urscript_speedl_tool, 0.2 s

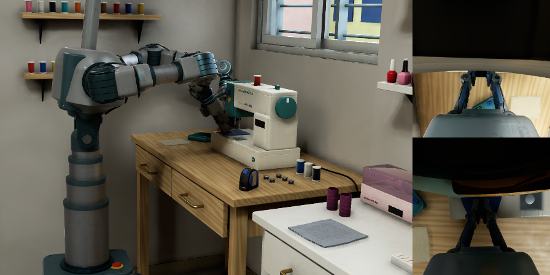R 82 459 2381, 49 85 22, 41 0 -91, 4. L 116 429 2458, 17 90 -40, -91 -1 -41, 18. Camera 556, 0 20 98, 100 -2 0

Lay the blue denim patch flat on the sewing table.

speedl(in_tool([0.001, 0.002, 0.004, 0.00, 0.02, -0.01]), a=5) # right
rq_move(255) # right
speedl(in_tool([0.000, 0.000, 0.000, 0.00, 0.00, 0.00]), a=5) # left
rq_move(255) # left
